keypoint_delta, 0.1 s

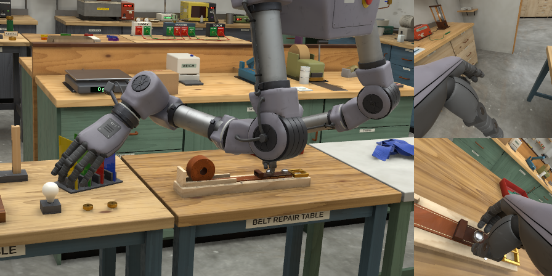R 238 616 1979, 2 100 0, -20 1 98, 31, tips 15 24 125, 23 70 126, 5 69 125, -11 40 66, -27 38 59. L -256 434 1324, -44 87 22, 45 0 90, 96, tips 15 12 123, 26 -105 124, 5 -106 125, -16 -106 122, -40 -102 103. Base. Camera 682, 1 26 97, 100 -6 0

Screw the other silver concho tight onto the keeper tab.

R501499501521501505474501494t500500499i500500500m500500500r500500499l500500500 L500500500500500500500500500 B500500500
